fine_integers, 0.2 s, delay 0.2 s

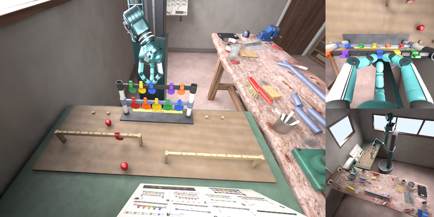R 359 147 240, 11 1 -99, -35 -94 -5, 12, tips 0 -15 152, 14 8 152, -10 6 150. Base. Camera 888 318 612, -69 -16 -71, -23 97 1
35904,14660,23957,-30540,5489,-1719,1181,0,-1509,15186,1402,810,15208,-981,566,14984,0,0,0

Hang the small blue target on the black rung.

35861,14637,23948,-30536,5484,-1725,859,0,-1307,15042,1298,607,15104,-1030,548,15000,9,0,0
